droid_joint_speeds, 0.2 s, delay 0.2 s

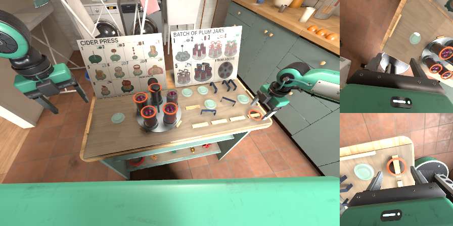R joints 107 76 -117 111 -90 77 -67, 500 -446 57, 1 0 -100, -98 -18 -1, 80. L joints 110 72 -91 130 107 -100 90, 408 321 228, 0 0 -100, 50 -86 0, 82. Torso joints 558. Camera 128 -2 541, 60 -1 -80, -2 -100 0

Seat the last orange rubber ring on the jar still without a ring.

[-0.08, -0.01, -0.02, -0.02, -0.05, -0.09, 0.00, 0.27, 0.00, 0.00, 0.00, 0.00, 0.00, 0.00, 0.00, 0.25, 0.000]
